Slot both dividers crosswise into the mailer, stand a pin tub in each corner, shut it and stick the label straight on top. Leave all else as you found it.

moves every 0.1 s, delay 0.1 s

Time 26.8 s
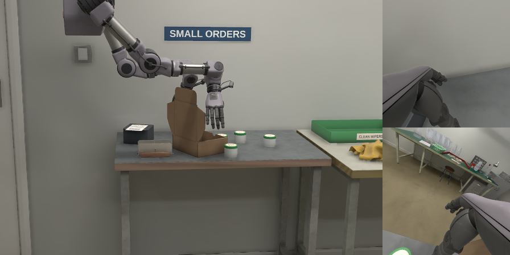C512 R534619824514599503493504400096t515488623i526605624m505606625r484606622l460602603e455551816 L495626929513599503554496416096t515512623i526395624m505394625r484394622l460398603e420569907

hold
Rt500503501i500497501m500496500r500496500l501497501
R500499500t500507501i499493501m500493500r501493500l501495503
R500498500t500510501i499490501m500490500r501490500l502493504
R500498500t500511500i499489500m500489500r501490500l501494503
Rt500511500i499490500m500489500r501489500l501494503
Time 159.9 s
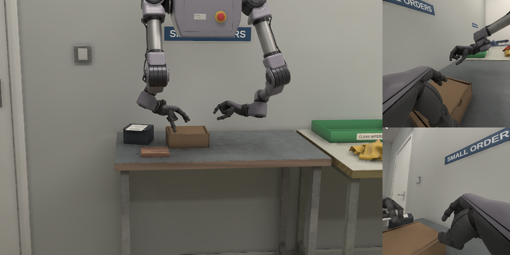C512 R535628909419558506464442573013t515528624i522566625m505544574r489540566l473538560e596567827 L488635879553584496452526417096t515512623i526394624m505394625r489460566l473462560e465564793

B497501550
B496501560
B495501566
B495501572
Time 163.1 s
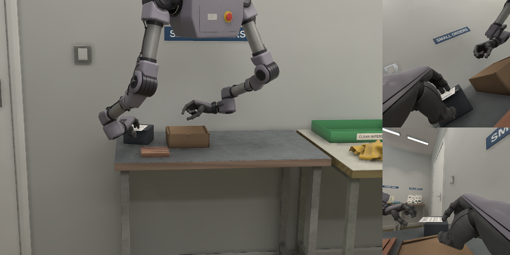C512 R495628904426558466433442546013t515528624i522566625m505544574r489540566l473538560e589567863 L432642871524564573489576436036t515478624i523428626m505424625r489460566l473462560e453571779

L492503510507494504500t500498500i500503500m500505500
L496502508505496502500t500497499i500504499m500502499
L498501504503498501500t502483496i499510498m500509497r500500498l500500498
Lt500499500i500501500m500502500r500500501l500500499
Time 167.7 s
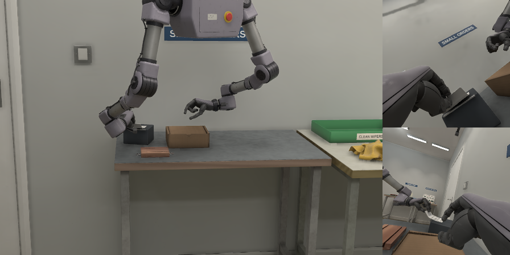C512 R498627904433564463427435520013t515528624i522566625m505544574r489540566l473538560e589567868 L429633880515557581490582443000t515460623i521449625m505449625r488459558l473461553e452572784

L500460490500501500500
L508467497502505500500r500499498l500499499
L517478506503509501500
L528488514504514501500
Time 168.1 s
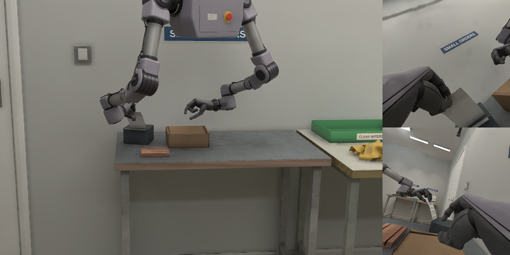C512 R498627904433564463427435519013t515528624i522566625m505544574r489540566l473538560e589567869 L432617878520557580485582445000t515460623i521449625m505449625r488457556l472460551e455569771

L536494519504520502500
L541498521503524502500
L544500521501526502500
L543502517499527502500
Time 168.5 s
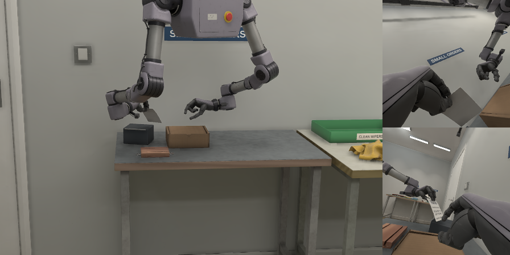C512 R498627904433564463427435519013t515528624i522566625m505544574r489540566l473538560e589567869 L448616885541554574469584456000t515460623i521449625m505449625r488457555l472460551e459572781

L539501514497527502500
L535499511496526502500
L529498507496523503500
L521498504496518503500
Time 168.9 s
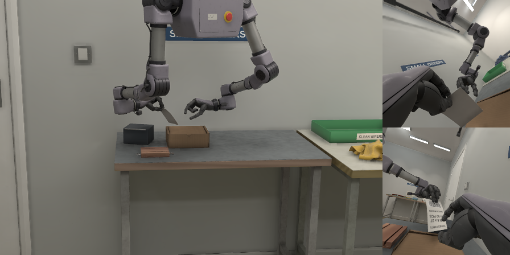C512 R498627904433565463427435519013t515528624i522566625m505544574r489540566l473538560e589567869 L467616890564559549449581469000t515460623i521449625m505449625r488457555l472460551e465575803

L514498502496513502500
L509498501497509501500
L506498501498507501500
hold
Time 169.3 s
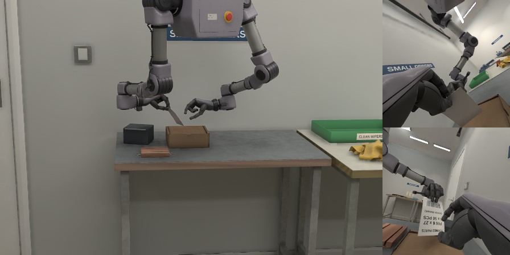C512 R498627904433564463427435519013t515528624i522566625m505544574r489540566l473538560e589567869 L472615890569562537444578474000t515460623i521449625m505449625r488457555l472460551e467575809

L501500500
hold
Lm500505498
B500500499
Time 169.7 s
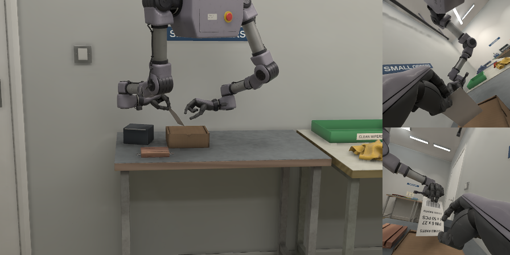C512 R498627904433564463427435519013t515528624i522566625m505544574r489540566l473538560e589567869 L472615890570563535443578474000t515460623i521449625m505449625r488457555l472460551e467574811

B500500490
B500500474
B500500458
B500500446
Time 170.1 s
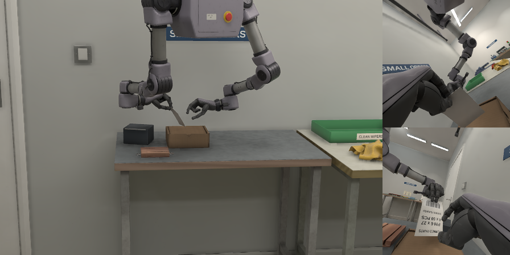C512 R502627905431564466428435523013t515528624i522566625m505544574r489540566l473538560e591567866 L475615892571563531442578477000t515460623i521449625m505449625r488457555l472460551e467574813

B500500439
B500500436
B500500442
B500500451
